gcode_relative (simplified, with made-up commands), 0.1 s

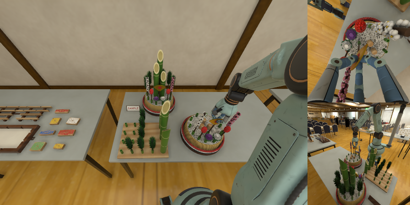R 358 -215 277, -1 1 -100, 99 -16 -1, 1, tips 0 -10 146, 7 5 145, -6 5 146. Base. Camera 49 198 817, 67 -11 -73, -16 -99 0

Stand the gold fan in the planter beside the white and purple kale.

G91 G1 X0.8 Y-0.2 Z-2.3 A0.0 B0.2 C-0.1 S0.0
